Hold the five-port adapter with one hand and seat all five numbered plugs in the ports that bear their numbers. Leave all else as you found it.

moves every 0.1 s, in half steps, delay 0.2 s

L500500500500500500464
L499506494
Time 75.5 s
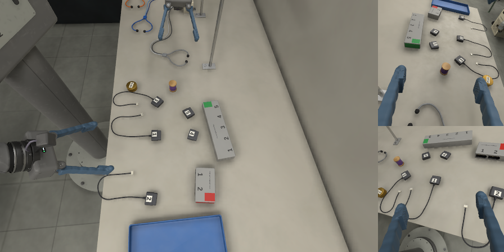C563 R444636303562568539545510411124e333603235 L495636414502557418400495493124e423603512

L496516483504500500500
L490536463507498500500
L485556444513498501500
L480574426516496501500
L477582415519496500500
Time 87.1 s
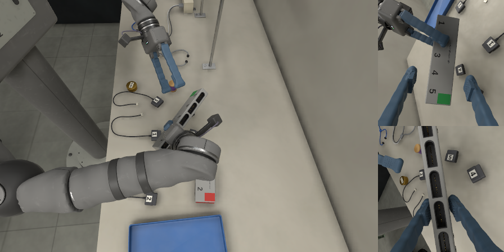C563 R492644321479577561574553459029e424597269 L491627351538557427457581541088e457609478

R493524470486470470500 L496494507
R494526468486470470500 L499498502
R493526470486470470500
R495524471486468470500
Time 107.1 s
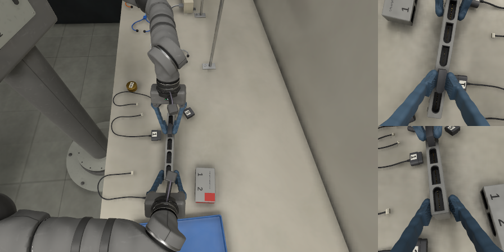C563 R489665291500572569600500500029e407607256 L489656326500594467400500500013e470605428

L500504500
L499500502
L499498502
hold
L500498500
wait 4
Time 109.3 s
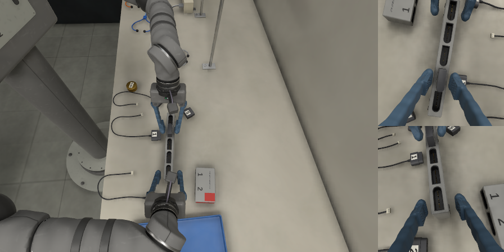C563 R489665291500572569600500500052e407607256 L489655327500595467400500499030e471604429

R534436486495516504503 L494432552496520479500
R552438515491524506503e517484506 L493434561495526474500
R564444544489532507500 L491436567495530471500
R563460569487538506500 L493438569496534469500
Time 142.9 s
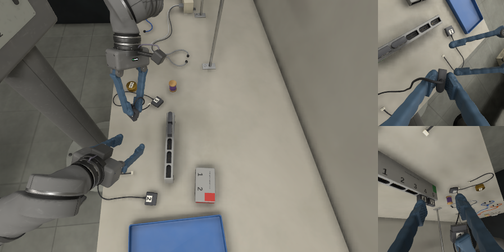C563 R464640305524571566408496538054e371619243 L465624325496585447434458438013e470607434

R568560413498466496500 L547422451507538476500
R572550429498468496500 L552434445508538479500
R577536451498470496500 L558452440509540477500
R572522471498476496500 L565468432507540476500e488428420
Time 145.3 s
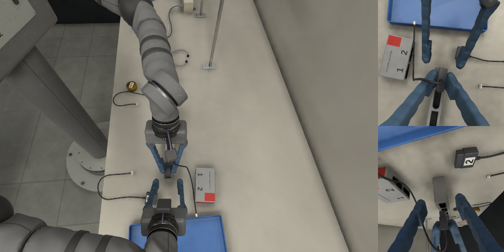C563 R489656282500570571400500500054e408604255 L490649292500593463400500499013e465594395

hold
hold
R501510510 L500500500
R501522522 L499504502
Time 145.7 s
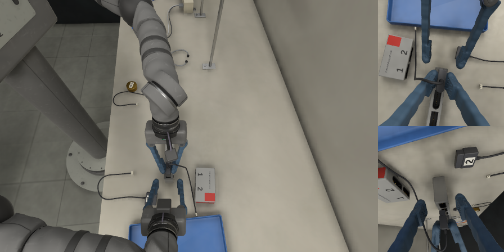C563 R489656282500570571400500500054e408604255 L490649292501593463400500499013e465594395

R501536536 L499508502
R500544542 L501510503
R501540540 L499512502
R499532532 L499512502
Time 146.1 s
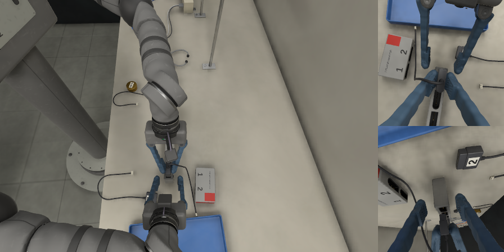C563 R490660286500570571400500500054e408606256 L490650292501593463400500499013e465594395

R500518519 L499510502501502498500
L499506502
R501502503500498500500 L499504502
hold
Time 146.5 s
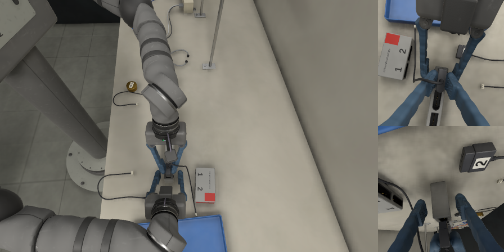C563 R489665291500570571400500500054e408610258 L489652292501593464400500499013e465595396

hold
R500500500500500500460
R500500500500500500460
R500500500500500500460
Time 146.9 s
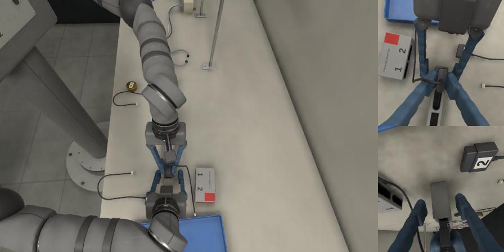C563 R490665292499570571400500499054e408610258 L489652292501593464400501499013e465595396

hold
R500500500500500500464
hold
hold
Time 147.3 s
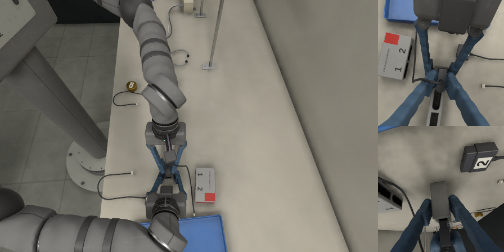C563 R490665292499570571400500499029e408610258 L489652292501593464400501499013e465595396

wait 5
L501502498
L501506498
L500508500
L500514500500498500500
L500518500
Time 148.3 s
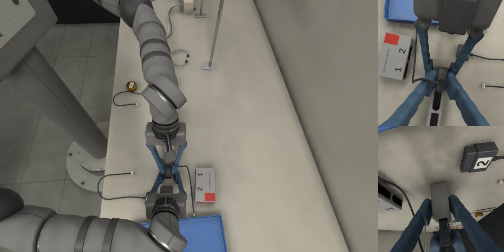C563 R490665292499570571400500499029e408610258 L489653292501593464400501500013e464595395

R500500500 L501524498
L499528497
L499526497
L499526497
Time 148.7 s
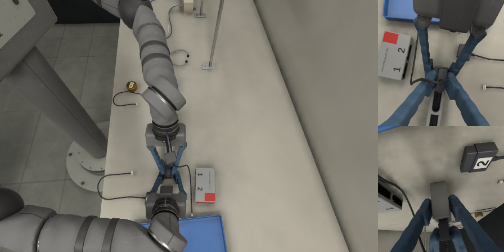C563 R490665292499570571400500499029e408610258 L489654292501593464400501499013e464596395

L501514498
L500508500
L500502500
L500498500
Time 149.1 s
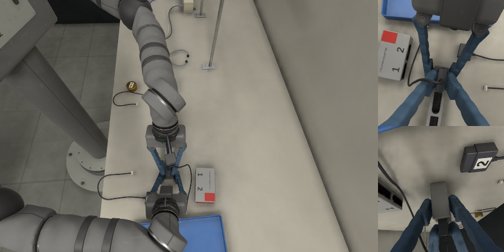C563 R490665292499570571400500499029e408610258 L489656292501593464400501499013e464597395

hold
hold
hold
hold
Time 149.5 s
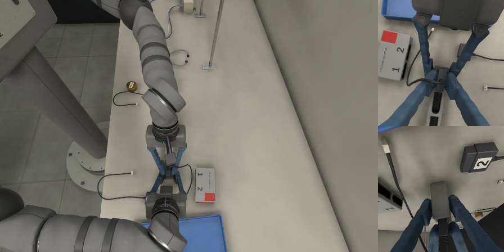C563 R490665292499570571400500499029e408610258 L489656292501593464400501499013e464597395

L500496500
hold
hold
hold
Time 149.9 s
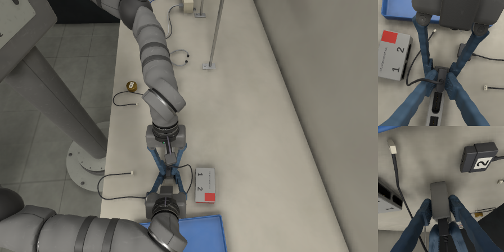C563 R490665292499570571400500499029e408610258 L489656292501593464400501499013e464597395

L500496500500500500517
hold
hold
hold
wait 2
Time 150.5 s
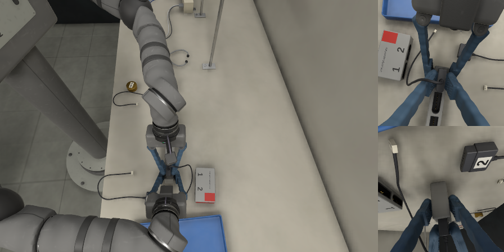C563 R490665292499571571400500499029e408610258 L489655292501593463400501499018e464597396

L500498504
L500490512
R500500500500500500523 L500474523
L499454537
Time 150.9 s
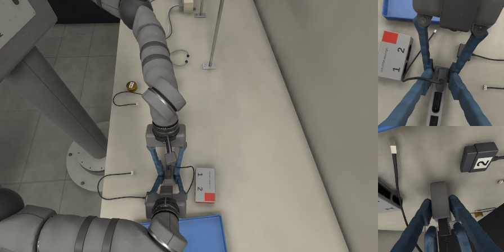C563 R490665292499570571400500499029e408610258 L489655292501593464400501499030e464597396

L498438546500502500508
L491424549e529474553
L477418542499504497500
L457418535500506496500
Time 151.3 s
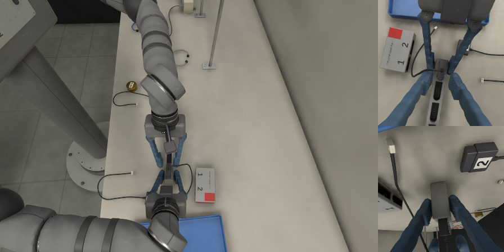C563 R490665292499570571400500499029e408610258 L489648298502593464400501499030e468594402

R499498497 L434418527501508491500
R499492490 L416422521502512489500
R499480478 L406424519501514487500
R500462462 L400426518501514487500
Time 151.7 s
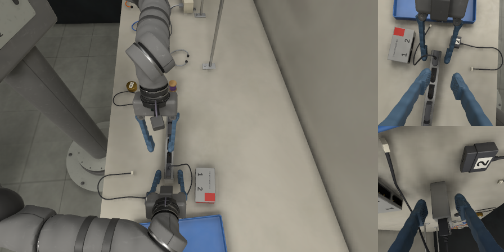C563 R490665292499570571400500499052e408610258 L483634304503593463400504501038e472589410

R498452454497496498503 L398426517501514487500e505454496
R493448454493488493503 L398426517501514487500
R485454463487480487503 L401428516501514487500
R481462474482474484503 L406430515502514489500
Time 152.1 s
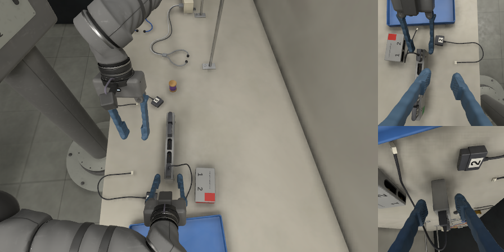C563 R489660286499571571400500499052e408606256 L466621307509592462401513509038e474581412

R478468482478470482503 L420440512501512491500
R476472485477468481500 L441456508501508494500
R475472487476466478500 L464474506500506496500
R475472487476466478500 L480488502
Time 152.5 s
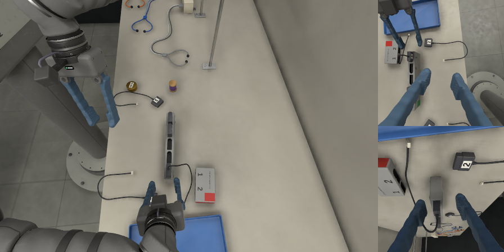C563 R487653281497577563402508485055e406601252 L450609310513592462404520517038e473571409

R477474488478466479500e475482475 L492494502
R477474488478466479500e476482478 L497498501
R477472488478466479500
R477472488476466478500
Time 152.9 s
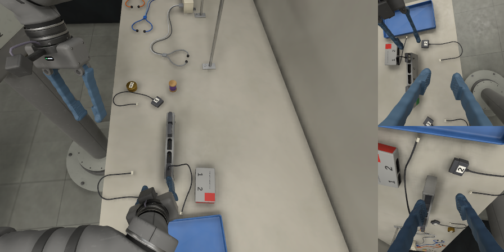C563 R482648279496586551408517464055e402597247 L446606311514591462404523519038e473568408

R479478489478466479500
R483486490478466479500
R487500490478466479500
R493514493476466478500
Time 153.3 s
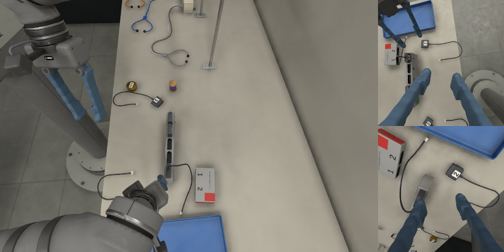C563 R479644277499593537421522443055e397593243 L446606311514591462404522519038e473568408

R496528495476466478500
R498536496478466479500
R499538497478466479500
R500538496478466479500
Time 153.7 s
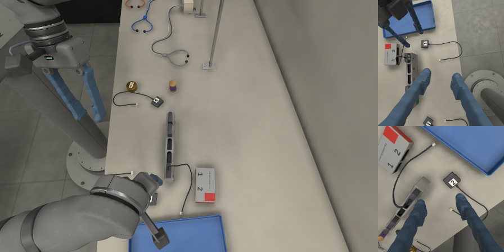C563 R477645275505597524437522426055e393592240 L446606311514591462404522519038e473568408

R500538496476466478500
R500538496476466478500
R500538496476468478500
R499538497476468478500
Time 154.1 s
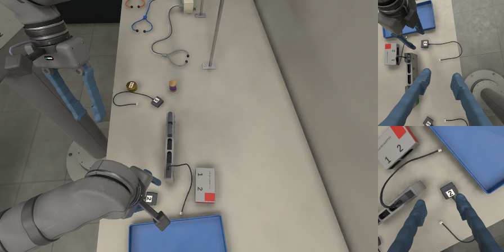C563 R477652275513598512456517412055e390594239 L446606311514591462404522519038e473568408

R501536498478468479500
R501534498479468480500
R501530498483472482500
R500524500487480487500
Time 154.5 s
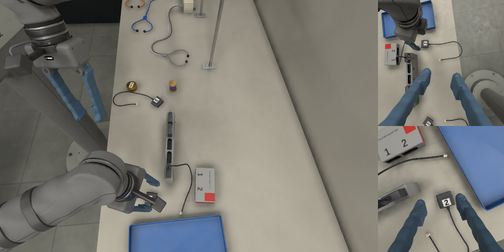C563 R477657274523597503474509404055e385596238 L446606311514591462404522519038e473568408

R500514500492486490500
hold
hold
hold
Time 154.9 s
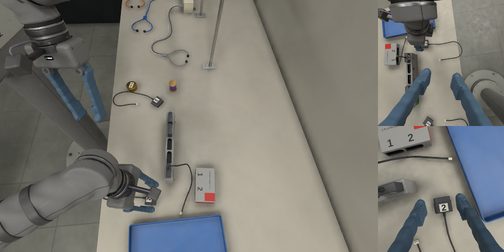C563 R477662274533594497490501400055e382598237 L446606311514591462404522519038e473568408

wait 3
L500502500
hold
hold
R500512500
R500524500
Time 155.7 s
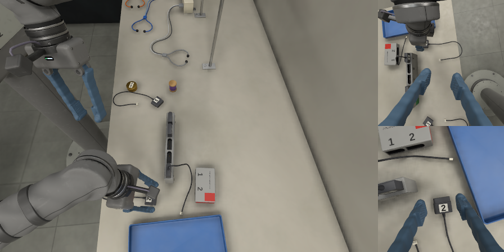C563 R477663274534594497492500400055e381598237 L446606311514591462404522519038e473568408

R500540500
R500546500
R500542500
R500532500498500499500
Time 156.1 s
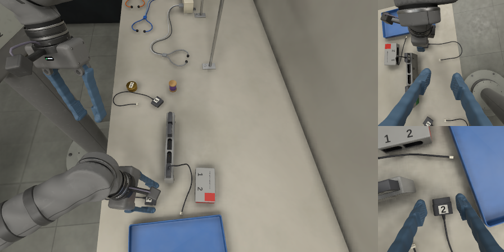C563 R477666274534594498492500400055e381600237 L446606311514591462404522519038e473568408

hold
hold
R500502500
R500500500500500500460
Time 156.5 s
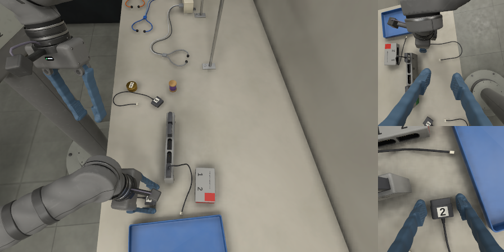C563 R477672274534594497492500400055e381602238 L446606311514591462404522519038e473568408

R500500500500500500460
R500500500500500500460
hold
R500500500500500500460
R500500500500500500490
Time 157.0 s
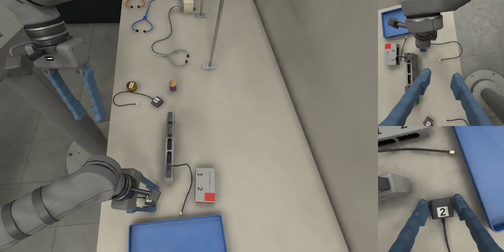C563 R477672274534594497492500400046e381602238 L446606311514591462404522519038e473568408

R500500500500500500490
R500500500500500500490
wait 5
R500488500 L500500500502502497500
R500476500502502501500 L500500500501506494500
R496458502504504505500 L501500498501512487500
R489446507507506511500 L501500498500518481500
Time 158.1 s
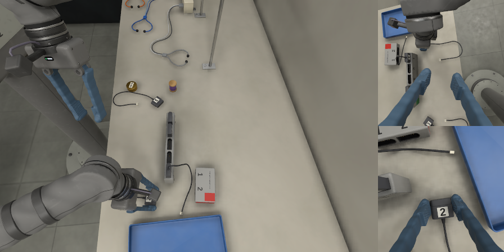C563 R477672274534594497492500400039e381602238 L446606311514591462405523520038e473568408

R483442513512510519500 L503498499499522476500
R475442518515514526500 L502498501500524474500e501484503
R472448523519516530500 L503498499501526472500
R469450523521518534500 L501500498501526472500
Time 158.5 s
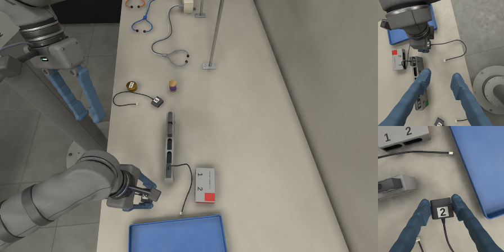C563 R475663275528596500487504401039e382598237 L446606310520589460411534530038e473565408

R468452525523518535500 L501498498499526471500
R468450525523518535500 L503498499499526471500
R467450527523518535500 L503498499501526472500
R467450527523518535500 L501500498501526472500
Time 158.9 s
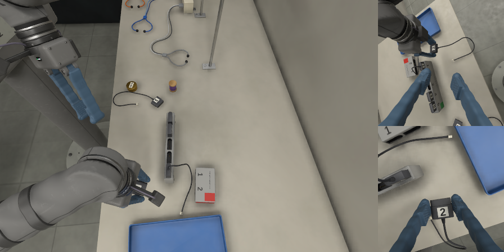C563 R470654279509599510475512404039e387594238 L446606310529585456423548543038e473562408

R467450527523518535500 L504508493500524477500
R468450525521518534500 L510518487499522478500
R470450526522518533500 L517536476499516486500e499502494
R470452526521518534500 L525554466501508491500e498510487
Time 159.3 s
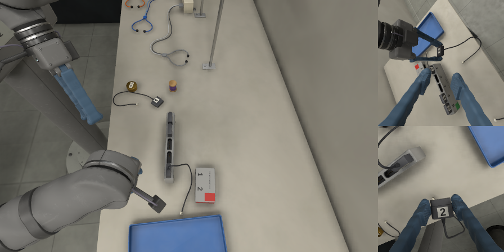C563 R464645284491597524461518410039e392590239 L447606310535580452439559553038e473558409

R471452524522518533500 L531566458500504496500
R472454523521516531500 L532568456
R478464517516514524500 L526556465
R485474512511508516500 L518540474e497516489
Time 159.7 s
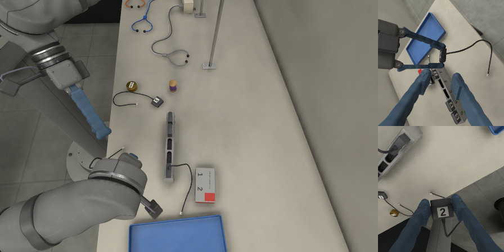C563 R459638287478591536450521416039e395587240 L450614305537579450445562557038e472560407

R491486506506504509500 L510522487
hold
hold
hold
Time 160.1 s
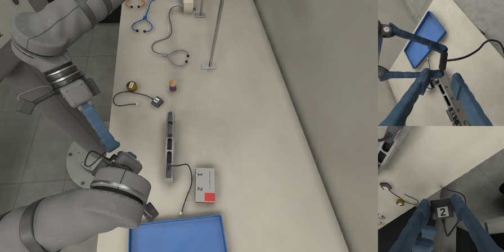C563 R456633290470584544442521421039e396586240 L454622299537578450446562557038e472564404

L500500500
hold
hold
hold
